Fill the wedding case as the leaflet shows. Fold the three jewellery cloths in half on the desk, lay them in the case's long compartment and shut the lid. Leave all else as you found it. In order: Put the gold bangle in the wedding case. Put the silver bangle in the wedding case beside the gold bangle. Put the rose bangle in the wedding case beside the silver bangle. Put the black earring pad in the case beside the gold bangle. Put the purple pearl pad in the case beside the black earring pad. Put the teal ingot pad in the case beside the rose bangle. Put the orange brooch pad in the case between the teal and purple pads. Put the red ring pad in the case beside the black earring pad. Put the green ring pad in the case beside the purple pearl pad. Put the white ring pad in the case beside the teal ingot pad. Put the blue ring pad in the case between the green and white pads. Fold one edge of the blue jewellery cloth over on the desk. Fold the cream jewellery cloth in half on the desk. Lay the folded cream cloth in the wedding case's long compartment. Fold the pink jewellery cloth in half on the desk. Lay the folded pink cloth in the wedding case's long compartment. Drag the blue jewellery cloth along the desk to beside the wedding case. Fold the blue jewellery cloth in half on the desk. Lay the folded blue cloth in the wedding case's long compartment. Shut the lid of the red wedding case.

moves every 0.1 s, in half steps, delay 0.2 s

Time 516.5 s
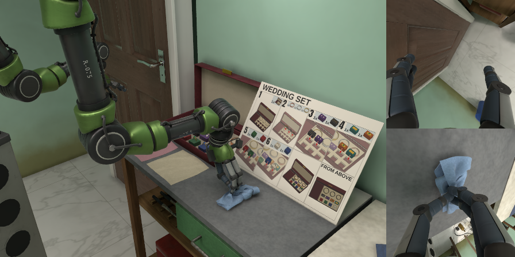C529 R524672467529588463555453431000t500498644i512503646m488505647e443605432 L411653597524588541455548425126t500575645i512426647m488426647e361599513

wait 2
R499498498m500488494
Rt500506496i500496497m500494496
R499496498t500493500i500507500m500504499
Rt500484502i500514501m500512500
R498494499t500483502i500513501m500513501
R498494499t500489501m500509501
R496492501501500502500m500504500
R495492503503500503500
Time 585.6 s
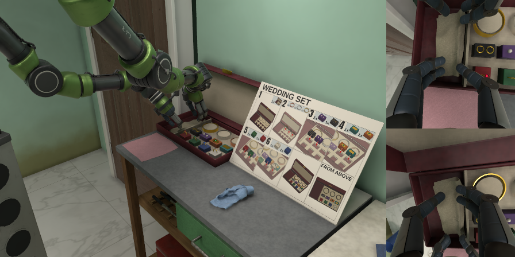C529 R500666583514597521561508421020t500481645i512518647m488518647e467581485 L478666566534587537561509421020t500519645i512482647m488482646e380594511

R485472498 L481472497
R489482499
hold
hold
hold
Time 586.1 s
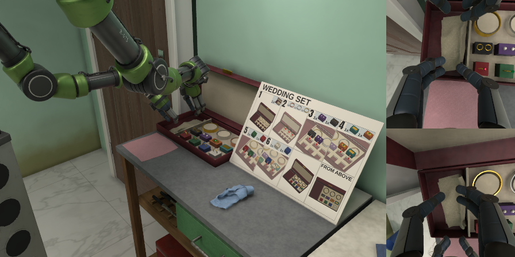C529 R498660583515597521561508421020t500481645i512518647m488518647e464585482 L475660566534586537561509421020t500519645i512482647m488482646e376596509

hold
R495496495t500495500i500505500m500505500 L495496495498500501500t500505500i500495500m500494500
R490496492499500502500t500486500i500514500m500513500 L490496492496500501500t500513500i500487500m500486500
R482496486497500503500t500479500i500521500m500521500 L482494486495500503500t500521500i500479500m500479500
R475494482493500504500t500481500i500520500m500520500 L472494480491500504500t500520500i500480500m500480500
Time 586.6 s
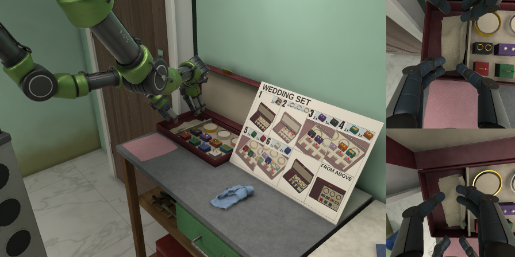C529 R498660583515597521561508421022t500480645i512519647m488519647e464585482 L475661566534587536561509421022t500520645i512481647m488481646e376596509

R464492474489500505500 L462492473489500507500
R457490470487502505500t500494500 L455490468486502508500
R450490466485502506500 L447490464484502508500t500502500
R447490462485502506500 L445490463482500509500
R446494460485500506500 L444492459482500511500
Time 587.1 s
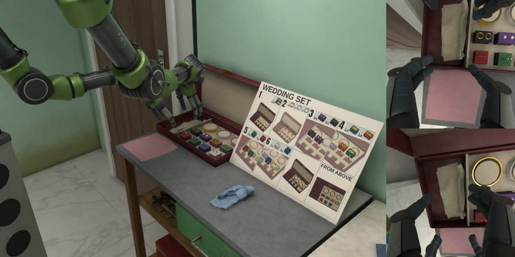C529 R492659579511598516561506421068t500457645i512542647m488542647e461588479 L468659561531590530560506421069t500544646i512458647m488458647e372598506

R450496457486502508500 L448494458483502513500
R451500455487502512500 L449500455485504514500
R452504450489504513500 L451504455488504516500
R451506449489504513500 L451506453489504515500
R453508446489504513500 L452506452489504515500
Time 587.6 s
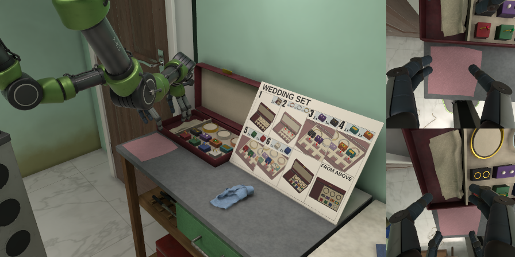C529 R480658570506600505559500420070t500456646i512543647m488543647e456592473 L457658552524596518559500419070t500544646i512457647m488457646e365601503

R454508450489504513500 L453510454489504515500
R456512451491504513500 L455512456489504515500
R462522458492504510500 L461522461491504515500
R470532464494502508500 L471530468493502512500
R481542476495502505500 L481542476496502507500
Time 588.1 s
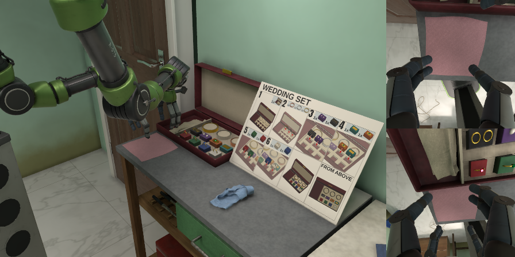C529 R470660559496600497557500418070t500456646i512543647m488543647e453597465 L446660542513599509557500418070t500544646i512457647m488457646e360602498

R489550482 L488550485
R493550489 L494550491
R496542493 L497542495
R497530497 L499530496
R499518498 L499520496
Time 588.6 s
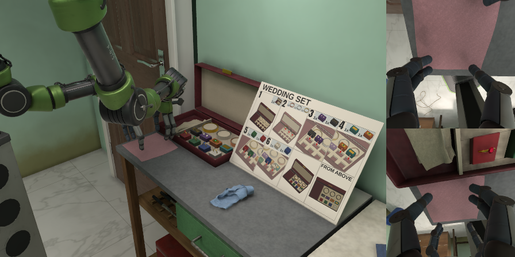C529 R466670554492599493556499417070t500456646i512543647m488543647e451598462 L441670537507600506556501417070t500544646i512457647m488457646e359603497

R499508498
R499502498
hold
hold
hold
hold
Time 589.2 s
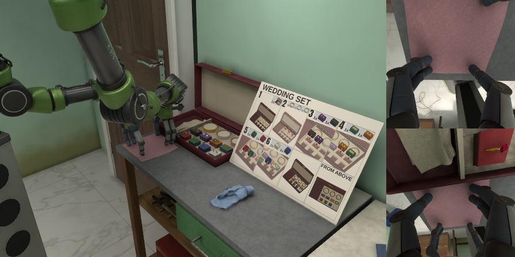C529 R466674553492599494556499417070t500456646i512543647m488543647e451598463 L441674537507600506556501417070t500544646i512457647m488457646e359603497

R499500498
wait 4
R500500500 L498500499
R498502501 L498502499
R498504499 L500504500
R498504499 L500504500
R499504498 L500504500
R499504498 L499504498
L499504498
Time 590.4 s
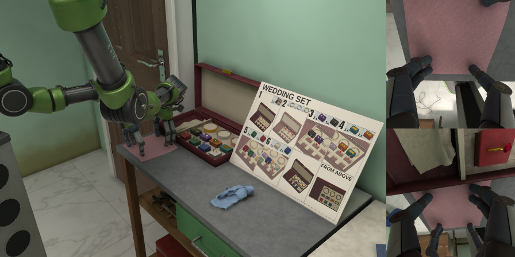C529 R466675553492599494556499417070t500456646i512543647m488543647e452597463 L441675537507600506556501417070t500544646i512457647m488457646e360603497

L499504498
hold
hold
Rt500508500i500491500m500492500 Lt500492500i500508500m500509501
R499502498t500512500i500488500m500488500 L499504498500500500500t500488500i500512500m500512501
R499502498500500500500t500512500m500488500 Lt500488500i500512500
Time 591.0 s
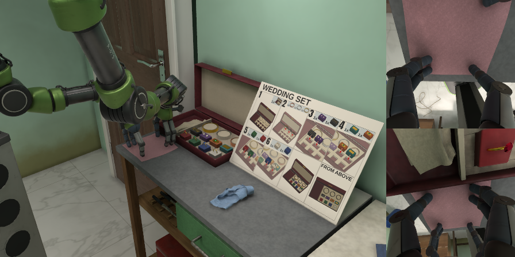C529 R466675553493599493556499417070t500456646i512543646m488543647e452597464 L442675537507600506556501417070t500544646i512458647m488457646e360603497

Rt500512500i500488500m500488500 L499504498t500488500i500512500m500512500
Rt500512500i500488500m500489500 Lt500488500i500511500m500512500
Rt500505500i500488500m500494500 Lt500494500i500506500
Rt500506500i500493500m500496500 L499502496t500494499i500504499m500512499
R499502498 Lm500513499
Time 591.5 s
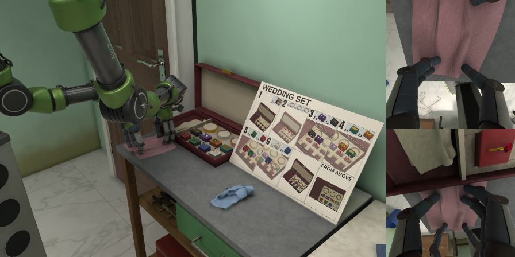C529 R466675554493600493555499417039t500472646i512531647m488525647e452597464 L442675537507600507556502417042t500528646i512475647m488462647e360603497

Ri500494500 Lt500497500m500513499
L499504498t500498500i500502500m500501500
Lt500492498i500507499m500505499
R498502499i500493500 Lt500486495i500511497m500509497
L498502499t500486495i500512497m500512498
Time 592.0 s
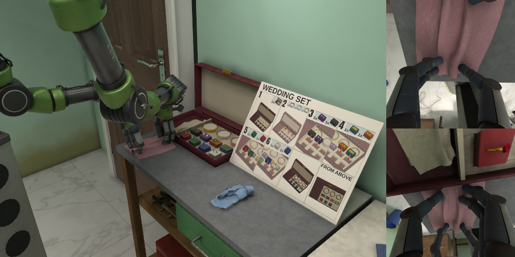C529 R466675553493600493555498417033t500476646i512530647m488522647e452597464 L442675537507600507556502417032t500523645i512479646m488470647e360603497

Ri500493499 Lt500491497i500508498
R498502499t500506498i500494498m500496499 Lt500498501i500503500m500504500
Rt500510497i500491497m500492498 L499500498t500502502i500500501
Rt500510497i500492498m500492498 Lt500503503i500499502m500499501
Rt500505499i500495499m500496499 Lt500503502i500498501
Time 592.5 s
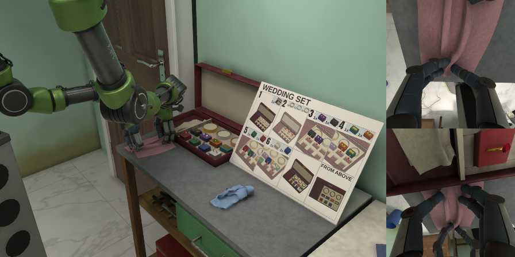C529 R466675553493599493555498417027t500480645i512526647m488521646e451597463 L441676537507600506556501417007t500509641i512490644m488480645e360603497

Rt500501500i500498500 L499500498502500499500i500498501m500498501
Rt500499501 Lt500502501m500498501
Rt500498501i500501501m500501501 Lt500502501i500499501
Rt500498501 Li500499501m500498501
Rt500498501 Lt500502501i500499501
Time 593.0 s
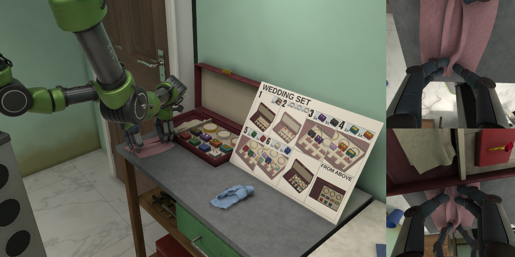C529 R466675553493599493556499417015t500485644i512520645m488515645e451597463 L442675537507600507556502417012t500513644i512489645m488480645e360603497

Lm500498501
R498498501t500497501i500502501m500502501 L498500501t500503501i500497501m500497501
R499498502t500491501i500506501m500508501 L497500503t500510501i500490501m500493501
R497498505t500485501i500510501m500514501 L495500503t500518501i500482501m500489501
R495498505t500485500i500511500m500514500 L493500506t500519501i500481500m500489501
R493498506i500510500 L493500506t500516500i500487500m500491501
R493498504 L493500506t500512500m500493501
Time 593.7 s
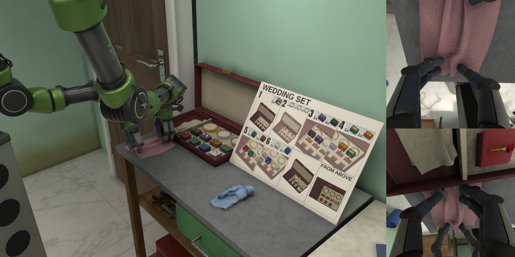C529 R465675554493599493555499417036t500473646i512526647m488526647e452597464 L441675538507599507556502417032t500524645i512477647m488473646e360603497

R495498503i500502500 L493500506t500509500m500494501
R495498503m500501500 L493500506t500502500m500494501
R495498505 L495500505t500497500
R495500503 L495500503i500503500m500502500
R497500503 L497500503t500491499i500508499m500507499
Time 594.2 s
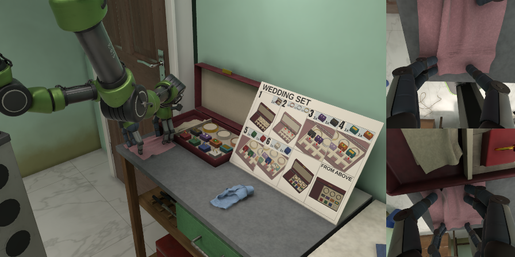C529 R464675555493599493555499417050t500466645i512534647m488532647e451597465 L440675539507600507556502417054t500538645i512467647m488467646e359603497

Lt500488498i500511498m500511498
R498498501 L498500501t500492499i500508499m500509499
hold
Li500503500m500503500
Lt500500501m500501501
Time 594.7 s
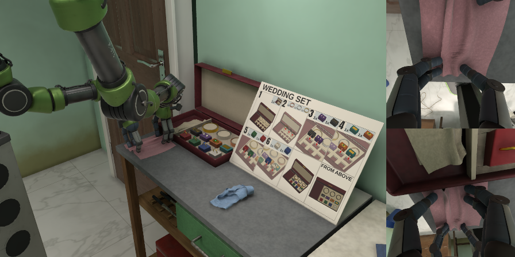C529 R464675556492599493556498417050t500466645i512534647m488533647e451596466 L440675540507600507556502417032t500526644i512477645m488477645e359603498

Lt500501501i500501501
Li500500501
hold
R499496498 L499496498
R499490498 L499490498
R499482498 L499484498
R499478496 L499478496
R500476494 L501478496t500507500i500489500m500489500
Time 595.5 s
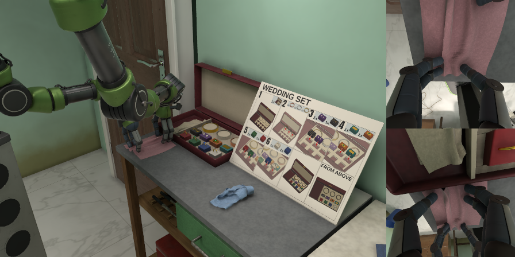C529 R464675556492599493555499417050t500466645i512534647m488533647e451597466 L440675540507599507556502417031t500527645i512478646m488479646e359603498

R502478493 L502478493
R503484495 L503484495
R501490498 Li500496500m500496500
hold
L499498498
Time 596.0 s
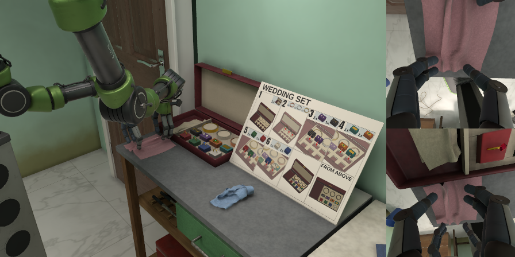C529 R464670555493599493555499417050t500466645i512534647m488533647e451597464 L440670539507599507556502417048t500533645i512468646m488468646e359603497

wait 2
R499498496t500505500i500492500m500495500 Lt500496500i500505500m500504500
R501498496500498500500i500490500 L501498496
R503500495t500505500i500495500m500495500 L502498493500498500500t500496500i500505500m500504500
R503500495500496500500t500505500i500496500m500495500 L504498491t500496500i500505500m500504500
R502500493t500505500m500495500 L504500491500496500500t500496500i500505500m500504500
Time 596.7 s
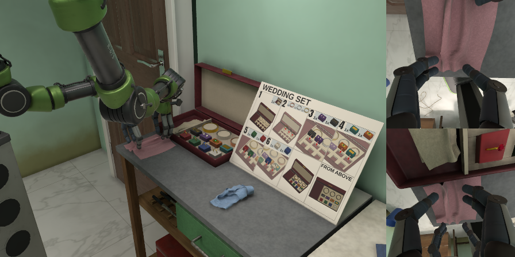C529 R465670555493599493556499417042t500469645i512528647m488529647e451597464 L440670539507599507556502417043t500531645i512471647m488470646e359603497

Rt500502500m500498500 Lt500496500m500504500
Rt500506499i500494499m500494499 Lt500498500m500501500
Rt500502500i500498500m500498500 L499498498t500493499i500505499m500505499
R499498498t500500501i500501500m500499500 Lt500499500i500502500m500501500
Rm500502500 Lt500494499i500505499m500505499
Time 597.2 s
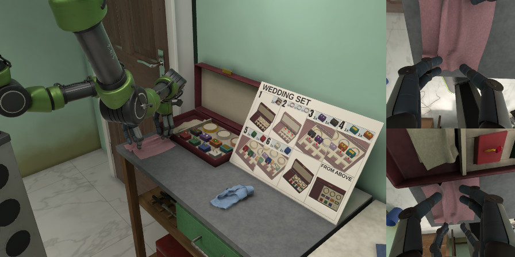C529 R465670554493599493557499418031t500475645i512523646m488524647e451597463 L441670538507600507557502418033t500526645i512477646m488475646e358603496

Rt500499500 Lt500502501i500498501m500499501
Rt500503500i500497500m500497500 Lt500499501i500501501m500502501
R501500498t500505498m500496499 L501500498t500499500i500501500m500500501
R501500496t500503500m500497500 L503500495t500493498i500506498m500505499
R504502493t500504499i500498500m500497500 L504502491t500498499i500502499m500502499
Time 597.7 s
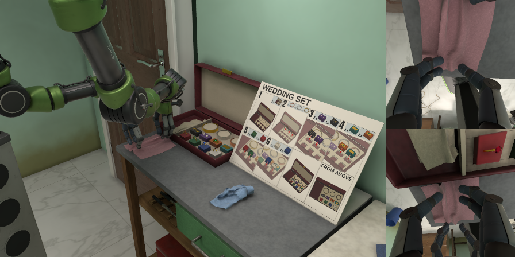C529 R465670554493599493557498418028t500477646i512522646m488522646e451597463 L441670538507600507557502418027t500522645i512479647m488478647e358603496

R506502490499498498500t500508497i500494498m500494498 L505502488t500501501i500499501m500501500
R506504490t500499500i500499500m500500501 L506506490501498502500
R502506493i500501501m500502501 L504508493t500502501
R498510499 L499510498i500499500
R494512502t500498501 L497512503
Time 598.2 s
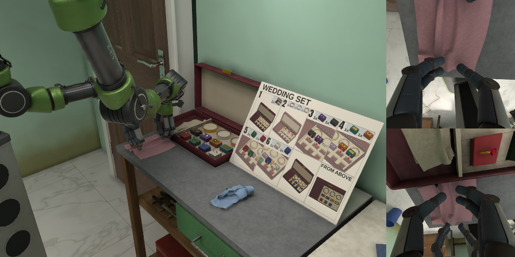C529 R466671553493600493558498418019t500482644i512518646m488518646e451598463 L442671536506600507558502418023t500521645i512481647m488480646e359603496

R493512506 L493512506
R493512506 L493512506
R495508505 L493508504
R495506503 L495506503
hold
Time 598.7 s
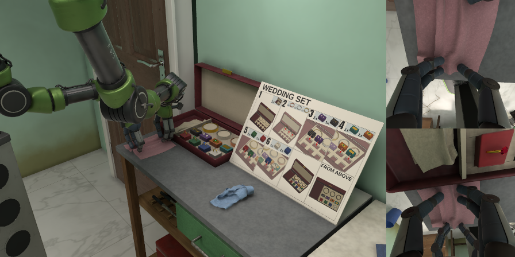C529 R466674554493599492558498418024t500479645i512520647m488520647e452597464 L442674537506600507558502419024t500521645i512480647m488480646e359603497

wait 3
R499500498 L499500498
R499502498 L499502498
R499504498 L499504498
R498504499
R498504499 L498504501
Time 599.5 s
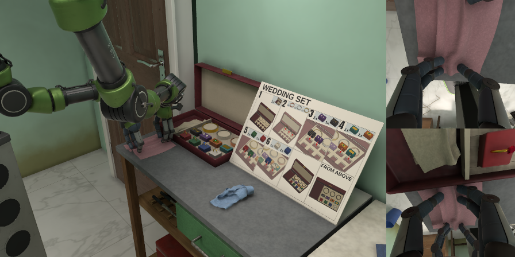C529 R465675554493600493558498418024t500479645i512520647m488520647e452597465 L441675537506600507558502419024t500521645i512480647m488480646e359603497

R498504499 L498504501
R499504498 L498504501
hold
hold
Rt500504500i500496500m500496500 Lt500496500i500504500m500503500
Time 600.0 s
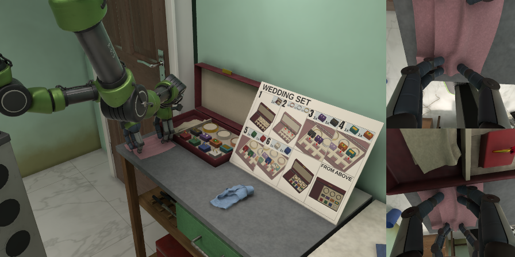C529 R465675554494600493558498418024t500479645i512520647m488520647e452597465 L441675537506600507558502419024t500521645i512480647m488480646e360603497

Ri500495500m500495500 L500504500499500498500i500505500m500504500
Rt500505500m500495500 L500504500497500497500t500495500i500505500m500504500
R498502499t500505500i500494500m500494500 Lt500495500i500505500m500504500
R498502499t500505500i500494500m500494500 Lt500495500i500505500m500504500
Rt500505500i500493499m500494499 L499502498t500495500i500505500m500504500
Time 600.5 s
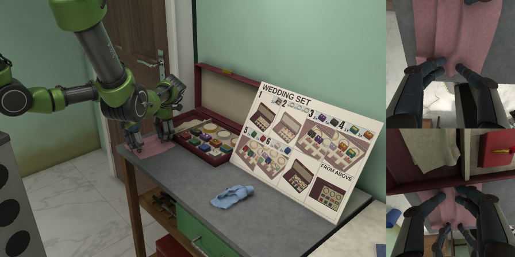C529 R465675554494600493558498418017t500483645i512519647m488515647e452597465 L441675538507600506558501418017t500517645i512485647m488482646e360603497

Rt500505500i500492499m500494500 Lt500495500i500505500m500504500
Rt500505500m500495500 Lt500495500i500505500m500505500
R498502499t500505500i500492499m500495500 Lt500495500i500506500
R495502497t500505500i500492499m500494500 L500504500t500495500i500506500m500501500
Rt500505500i500493499m500494500 Lt500495500i500506500
